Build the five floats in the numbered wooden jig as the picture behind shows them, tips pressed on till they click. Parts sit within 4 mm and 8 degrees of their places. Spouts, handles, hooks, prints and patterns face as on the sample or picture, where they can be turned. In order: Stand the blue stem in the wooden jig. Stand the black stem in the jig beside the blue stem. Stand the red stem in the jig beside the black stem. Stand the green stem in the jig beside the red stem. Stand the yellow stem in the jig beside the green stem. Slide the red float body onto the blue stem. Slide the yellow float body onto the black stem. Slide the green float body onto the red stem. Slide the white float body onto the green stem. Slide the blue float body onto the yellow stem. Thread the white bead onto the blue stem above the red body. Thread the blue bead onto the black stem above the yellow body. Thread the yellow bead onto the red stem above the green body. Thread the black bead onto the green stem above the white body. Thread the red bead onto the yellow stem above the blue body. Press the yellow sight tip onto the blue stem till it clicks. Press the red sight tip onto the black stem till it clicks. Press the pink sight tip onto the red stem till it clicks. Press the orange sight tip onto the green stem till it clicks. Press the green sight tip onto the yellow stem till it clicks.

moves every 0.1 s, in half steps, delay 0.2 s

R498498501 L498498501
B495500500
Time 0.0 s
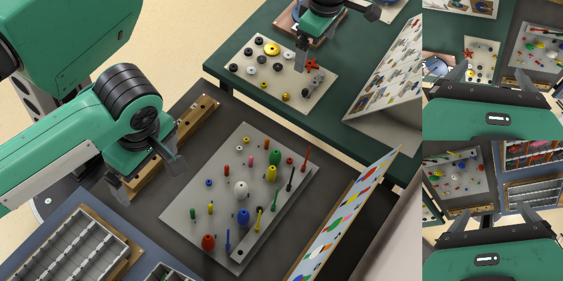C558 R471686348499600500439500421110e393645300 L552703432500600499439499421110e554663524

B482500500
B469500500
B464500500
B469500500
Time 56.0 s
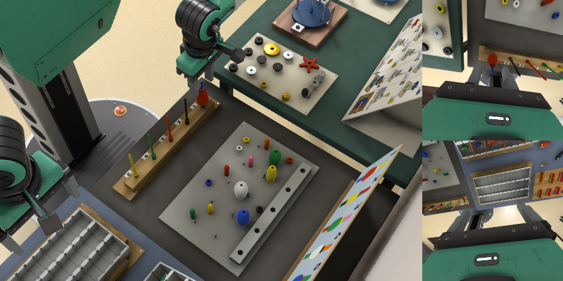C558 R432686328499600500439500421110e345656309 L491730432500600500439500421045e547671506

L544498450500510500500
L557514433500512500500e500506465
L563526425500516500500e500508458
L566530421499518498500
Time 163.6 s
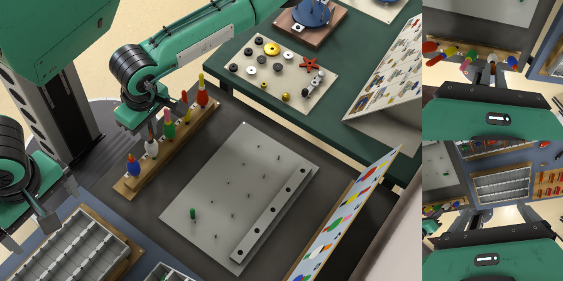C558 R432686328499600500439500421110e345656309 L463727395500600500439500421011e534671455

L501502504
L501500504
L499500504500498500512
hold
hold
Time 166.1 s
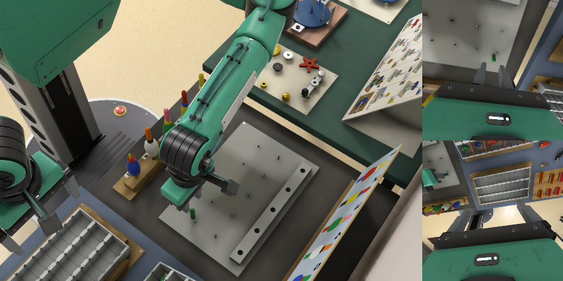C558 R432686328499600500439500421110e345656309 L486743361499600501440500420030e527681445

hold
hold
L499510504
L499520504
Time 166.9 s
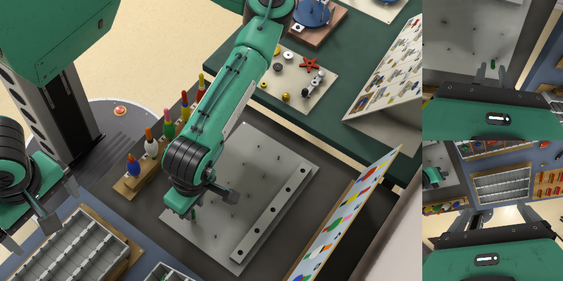C558 R432686328499600500439500421110e345656309 L487750360500600500440500420030e527684444

L499512502e497508497
L499502502
hold
L499498502500502500470
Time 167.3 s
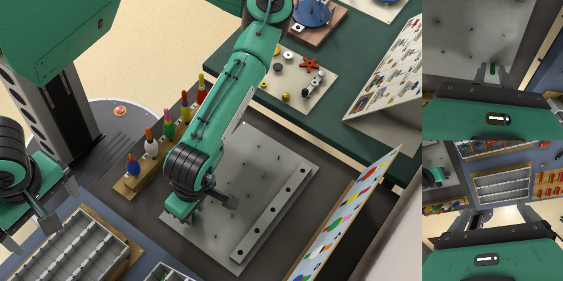C558 R432686328499600501439500421110e345656309 L487755360500600500440500420030e526687444

hold
hold
hold
hold
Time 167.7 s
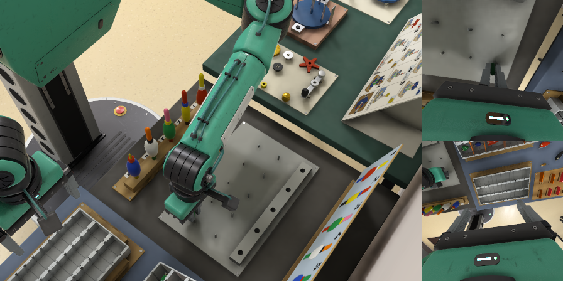C558 R432686328499600501439500421110e345656309 L487755360500600500439500421010e526687444

hold
L499484504
L496468507
L482450513
L466438524
L452432536
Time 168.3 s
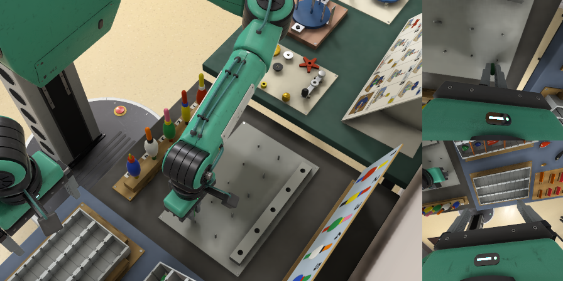C558 R432686328499600501439500421110e345656309 L486752361500600500439500421010e526685444

L442432542e502464499
L437436546e499462496
L435436546
L435436546
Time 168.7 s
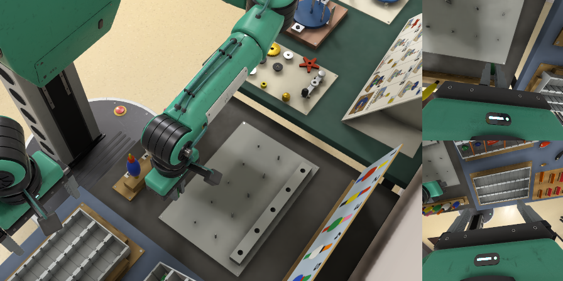C558 R432686328499600501439500421110e345656309 L477739367500600500439500421010e528678445

L437440546
L442444542
L450452538
L463464527
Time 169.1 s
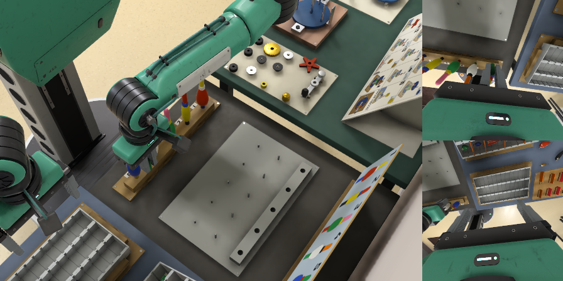C558 R432686328499600501439500421110e345655309 L463725377500600500439500421010e527671444

L476474518
L489488509
L496496505
hold
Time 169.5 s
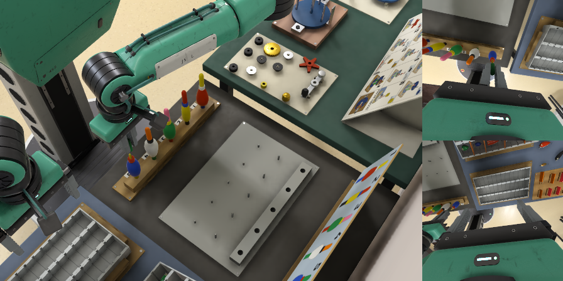C558 R432686328499600501439500421110e345655309 L455717383500600500439500421010e526667442

hold
L497510503
L496520505
L496526505
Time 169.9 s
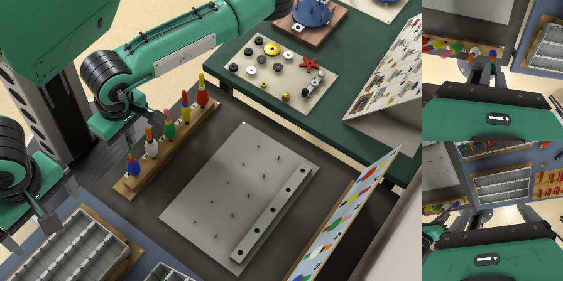C558 R432686328499600501439500421110e345655309 L454717383500600500439500421010e526667442

L499526504
L499522502e500510500
L499516502e500504500
L501508502
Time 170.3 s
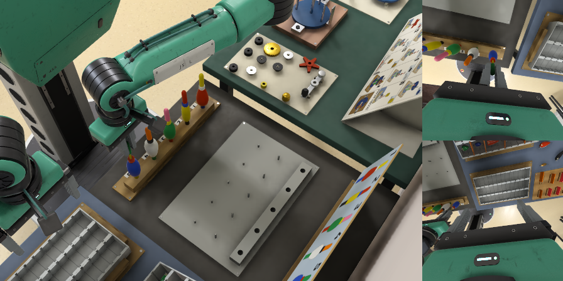C558 R432686328499600501439500421110e345655309 L454723383500600501439500421010e526670442

hold
L499500502
hold
hold
hold
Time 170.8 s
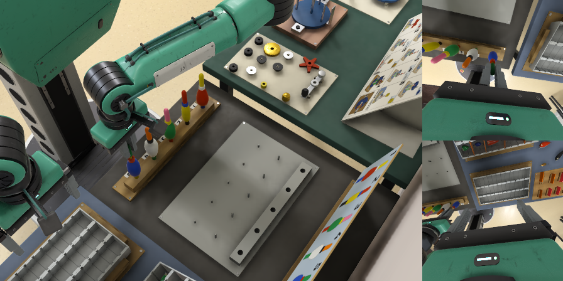C558 R432686328499600500439500421110e345656309 L454725383500600501439500421010e526670442

L499508504
L499518504
L501526502
L501526502
L501520504
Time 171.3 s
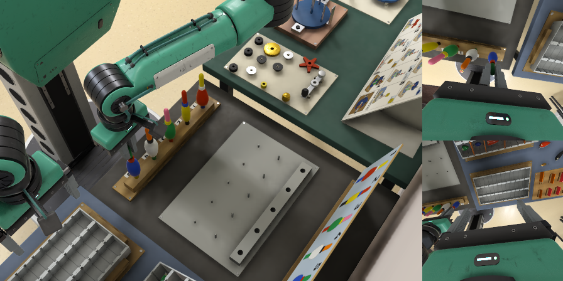C558 R432686328499600500439500421110e345656309 L454726383500600500439500421010e526671442

L501518504
hold
hold
L501510504
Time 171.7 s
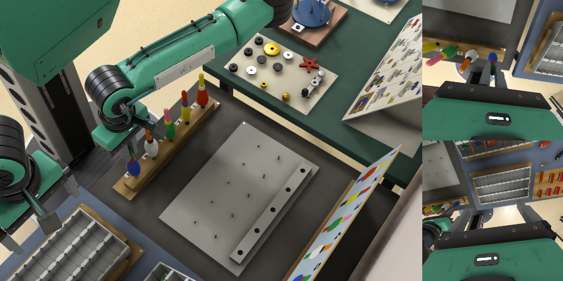C558 R432686328499600500439500421110e345656309 L454727383500600500439500421010e526672442

L501502504
L501500504
L499500504500498500512
hold
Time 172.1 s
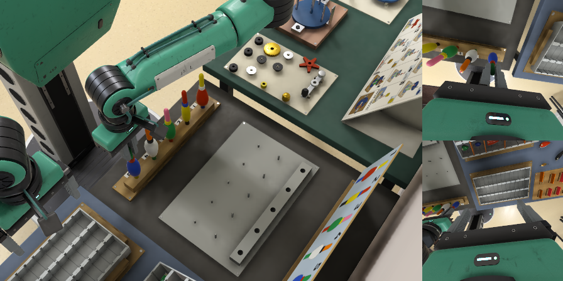C558 R432686328499600501439500421110e345656309 L454727383500600500439500421010e526672442

hold
hold
L499496502
L499486502
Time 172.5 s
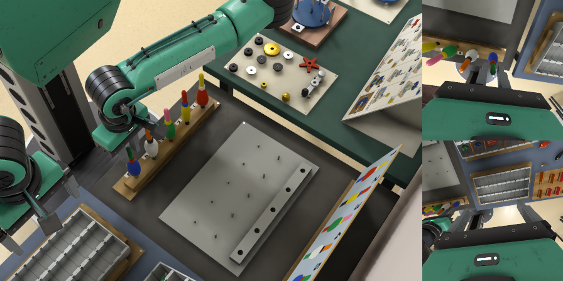C558 R432686328499600500439500421110e345656309 L454728383500600500440500420022e526672442

L501470502
L501448502
L500434506
L500428523
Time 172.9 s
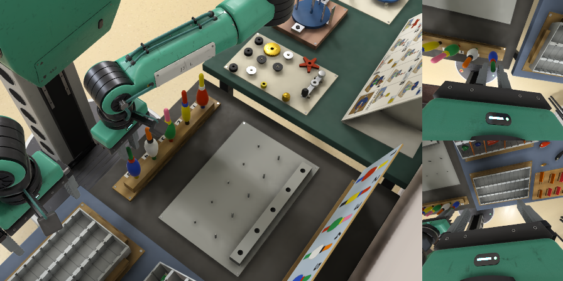C558 R432686328499600501439500421110e345656309 L454723383500600500440500420022e526671442

L499436539
L499448554
L497464560
L499478548e516484525
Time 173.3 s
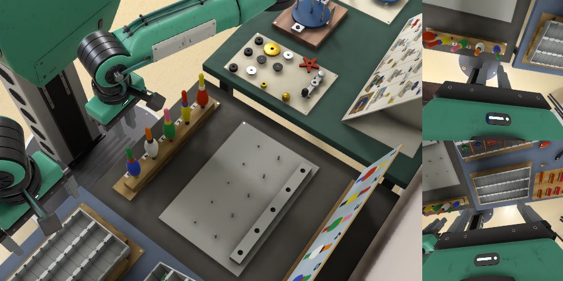C558 R432686328499600501439500421110e345656309 L454709389500600500440500420022e527663445

L499486533
L499492516
hold
hold
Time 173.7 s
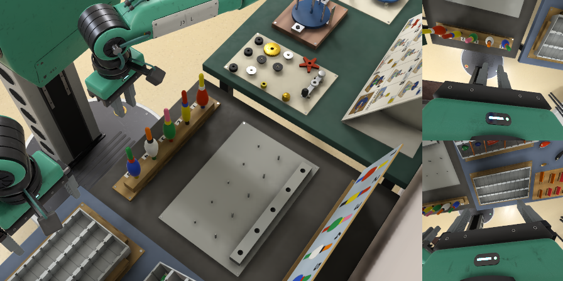C558 R432686328499600501439500421110e345656309 L454705397500600500440500420022e530659450

hold
hold
hold
hold
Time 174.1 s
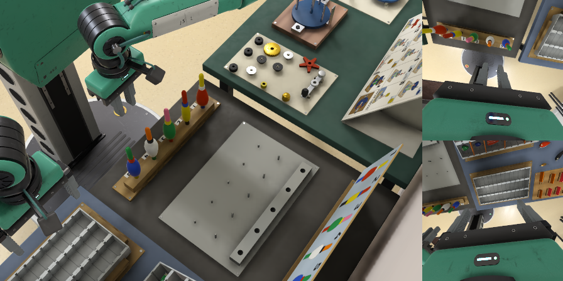C558 R432686328499600501439500421110e345656309 L454705397500600500440500420022e530659450

hold
hold
hold
hold
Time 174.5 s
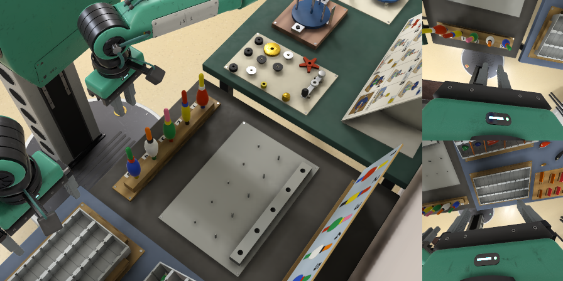C558 R432686328499600500439500421110e345656309 L454705397500600500440500420022e530659450

done
